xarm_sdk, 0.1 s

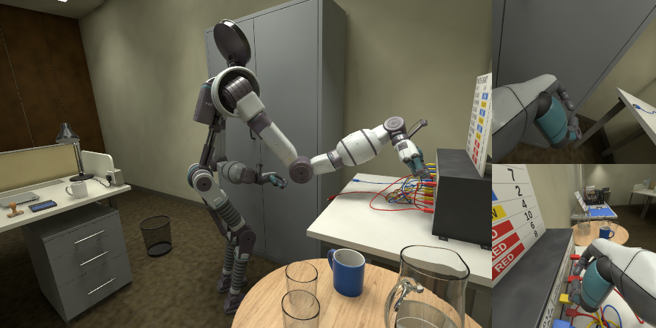R 618 -735 930, 27 -51 -81, -88 -47 0, 0, tips 22 43 133, 27 72 136, 9 55 78. L 345 -118 756, 68 -54 -49, -61 -79 1, 5, tips 24 -40 133, 26 -77 135, 8 -54 93. Base. Camera -305 -1346 1251, 30 92 -24, 94 -33 -7
right.set_servo_cartesian([618.3, -734.6, 930.4, -179.8, -35.6, -62.3])
right.set_gripper_position(1)
right.move_thumb(22.2, 43.3, 132.7)
right.move_index(26.8, 72.4, 135.7)
right.move_middle(9.0, 55.4, 78.2)
left.set_servo_cartesian([344.9, -117.8, 756.2, 179.1, -60.5, -37.1])
left.set_gripper_position(36)
left.move_thumb(24.1, -40.1, 133.2)
left.move_index(26.4, -77.0, 135.0)
left.move_middle(8.4, -54.1, 92.6)
base.move(0.0, 0.0, 0.0)

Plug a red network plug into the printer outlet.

right.set_servo_cartesian([620.3, -737.4, 928.6, -179.9, -35.7, -62.4])
right.set_gripper_position(0)
right.move_thumb(27.0, 61.7, 123.2)
right.move_index(30.9, 53.8, 124.5)
right.move_middle(9.0, 55.3, 78.9)
left.set_servo_cartesian([345.3, -118.2, 755.7, 179.1, -60.4, -37.1])
left.move_thumb(23.6, -40.2, 133.3)
left.move_index(25.6, -77.0, 135.8)
left.move_middle(8.4, -54.4, 92.1)
base.move(0.1, -0.1, 0.0)
